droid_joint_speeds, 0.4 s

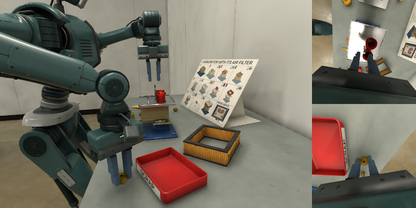R joints 88 100 -115 118 -102 67 -109, 279 -459 36, 0 1 -100, -77 -64 0, 22. L joints 102 -5 -94 83 -77 86 -3, 387 -115 216, 0 -1 -100, 100 0 0, 22. Torso joints 399. Base. Camera 342 -826 295, 6 97 -25, 100 -8 -5

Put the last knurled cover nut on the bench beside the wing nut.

[-0.05, -0.04, -0.04, -0.05, -0.03, -0.10, 0.01, 0.86, 0.00, 0.00, 0.00, 0.00, 0.00, 0.00, 0.00, 0.80, 0.000, 0.000, 0.000, 0.000]
